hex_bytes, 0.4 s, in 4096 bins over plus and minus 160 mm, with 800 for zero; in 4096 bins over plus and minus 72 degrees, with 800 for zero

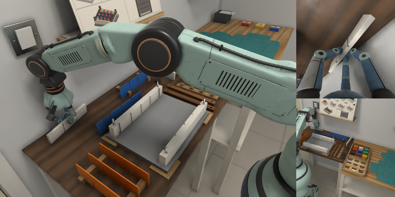R -310 513 548, -6 99 12, -90 -11 43, 4, tips 0 -17 146, 5 4 146, -6 4 145. Base. Camera 554, -1 61 79, 100 2 0

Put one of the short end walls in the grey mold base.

80278A6F7800800800E398008127F67F17F47EF8127F67EB800800800
